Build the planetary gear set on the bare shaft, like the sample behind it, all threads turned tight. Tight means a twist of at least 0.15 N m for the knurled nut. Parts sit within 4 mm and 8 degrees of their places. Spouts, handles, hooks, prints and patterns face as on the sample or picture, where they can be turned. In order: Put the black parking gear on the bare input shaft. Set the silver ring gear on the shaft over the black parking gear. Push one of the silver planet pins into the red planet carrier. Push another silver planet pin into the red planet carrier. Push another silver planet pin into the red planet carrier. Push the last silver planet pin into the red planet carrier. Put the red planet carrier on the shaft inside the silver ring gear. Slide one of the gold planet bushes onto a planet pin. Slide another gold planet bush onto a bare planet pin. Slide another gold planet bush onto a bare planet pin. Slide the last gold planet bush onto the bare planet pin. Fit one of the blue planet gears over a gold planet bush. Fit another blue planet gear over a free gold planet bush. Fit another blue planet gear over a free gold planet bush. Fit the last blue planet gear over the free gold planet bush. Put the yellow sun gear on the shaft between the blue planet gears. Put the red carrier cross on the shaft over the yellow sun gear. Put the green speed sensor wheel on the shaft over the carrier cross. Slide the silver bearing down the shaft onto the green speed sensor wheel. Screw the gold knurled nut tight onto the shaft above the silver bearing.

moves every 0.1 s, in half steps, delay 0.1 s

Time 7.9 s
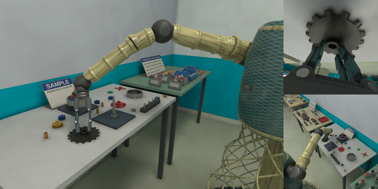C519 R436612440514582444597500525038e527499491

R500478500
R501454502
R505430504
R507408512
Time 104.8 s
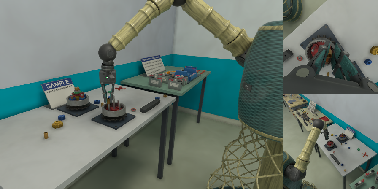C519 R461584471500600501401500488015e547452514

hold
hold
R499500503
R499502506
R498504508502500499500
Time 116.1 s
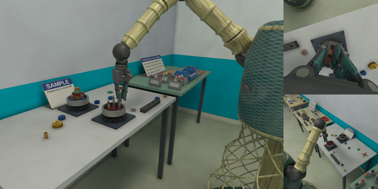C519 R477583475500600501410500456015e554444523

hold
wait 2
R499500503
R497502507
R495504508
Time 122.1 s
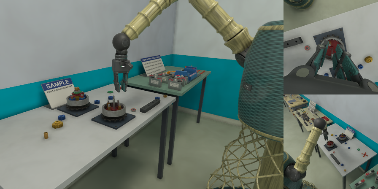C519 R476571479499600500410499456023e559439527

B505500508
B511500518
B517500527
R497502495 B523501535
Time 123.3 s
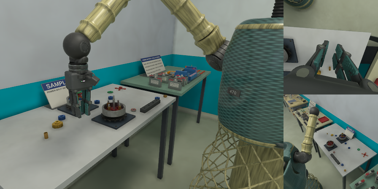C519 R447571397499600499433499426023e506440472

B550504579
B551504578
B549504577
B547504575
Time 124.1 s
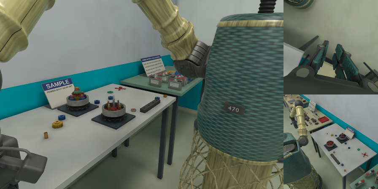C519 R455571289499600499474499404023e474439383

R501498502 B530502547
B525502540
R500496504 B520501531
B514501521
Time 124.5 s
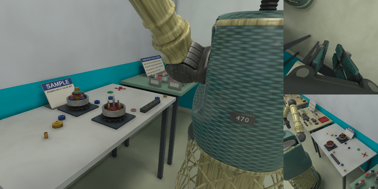C519 R469571255500600499489499401023e473439351

B508501514
R499496506
B499501498
B497501490
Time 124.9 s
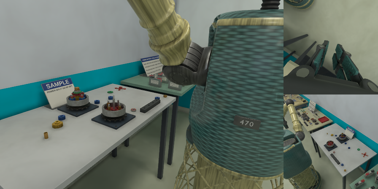C519 R472571247500600499493499400023e473439343

B495501481
B494501473
R500498504 B492501466
R499500503 B491501458
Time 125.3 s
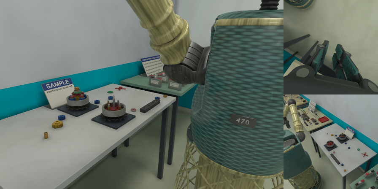C519 R464571257500600499487499401023e470439352

B490501451
B488502445
R499498503 B487502439
R500496504 B486502435
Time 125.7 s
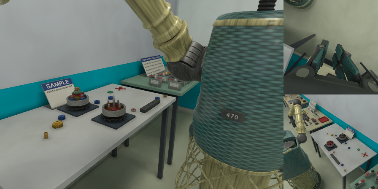C519 R445572283499600499472499404023e467439377

B486502431
B485502428
R500500500500502500500 B485502424
B484502422
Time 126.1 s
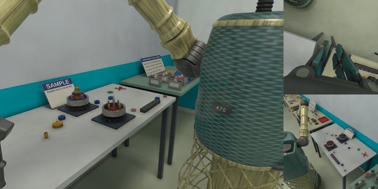C519 R427571324499600499451499413023e468439412

B484502420
B484502422
B484502421
B484502423
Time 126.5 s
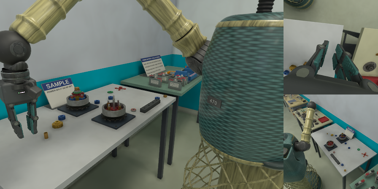C519 R417571376499600499431499428023e478439450

B485502425
B486502428
B486502432
R501500497 B487502436
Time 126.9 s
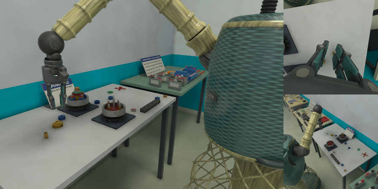C519 R420571426499600499415499447023e497439483

B488502441
B490502446
R500500496 B491502453
B492502458
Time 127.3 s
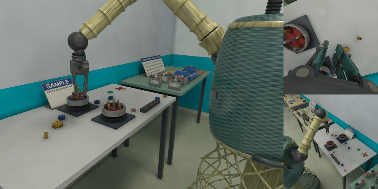C519 R431571463499600499407499463023e517439505

B493502466
B495502472
R499500498 B497502480
R498500497 B499502487
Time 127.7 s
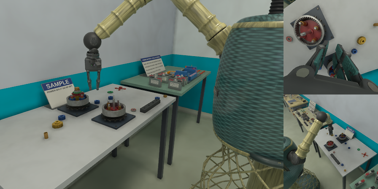C519 R441571484499600500403498474023e531439516

R497500495500498500500
R498500497
hold
hold
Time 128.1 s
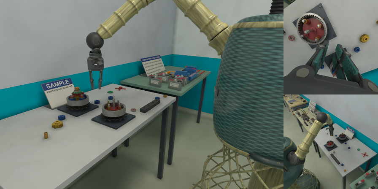C519 R442571486499600499403498475023e533439518

hold
hold
hold
R496502493500498500500 B500500500
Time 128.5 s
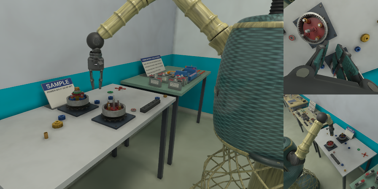C519 R442571487499600500403498475023e533439518

R488504484500494500507
R477506470500490500500
R465510456500484500500
R454518441502478499500
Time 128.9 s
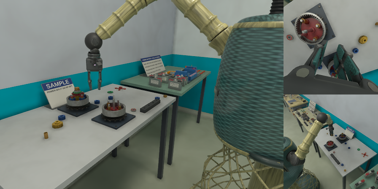C519 R439572484498600499404498471030e531441516

R444520429502474499500
R441522424500474500500
R440524422501474502500
R441528424501472502500
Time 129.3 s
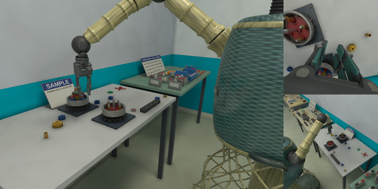C519 R428576469500600500411500454030e520450508

R440530422500472500500
R438532423500472500500
R438534423500472500500
R442538425499472503500
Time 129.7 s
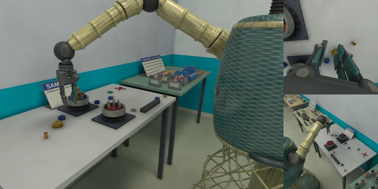C519 R415582452500600500423501437030e509464497

R444542429499474503500
R449544437501478502500
R457546446500480500500
R470544460498486501500
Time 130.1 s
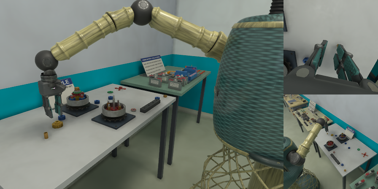C519 R403591437501600500437501423030e500480485

R480540475499490503500
R488530488
R497522495
R499510498
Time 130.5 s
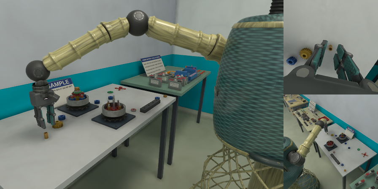C519 R398600430501600500443500418030e496491479

hold
hold
R500510500
R500522500
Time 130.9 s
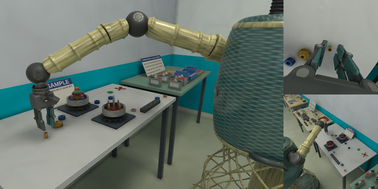C519 R398602430500600500443500418030e495492478

R500538500
R498544501
R500538500
R500526500
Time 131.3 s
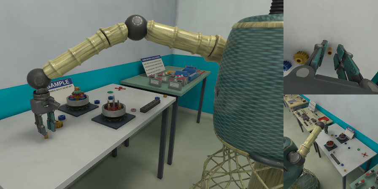C519 R398609430500600500443500418030e494497477

R500512500
R500502500
hold
R500498500500500500470
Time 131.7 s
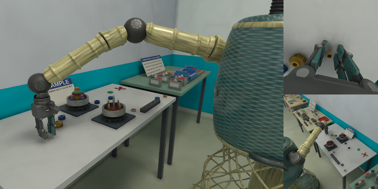C519 R398613430500600500443500418030e494499477

hold
R500500500
hold
hold
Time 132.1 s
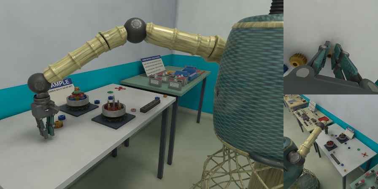C519 R398612430500600500443500418015e494499477

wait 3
R502490499
R502478499
R504462502500498500500
R509448506500496500500e510464520
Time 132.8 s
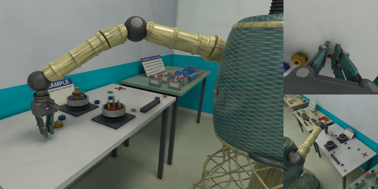C519 R398609430500600500443500418015e494497477

R516440514500494500500
R525436522500490500500
R539436532500486500500
R550434542499482498500
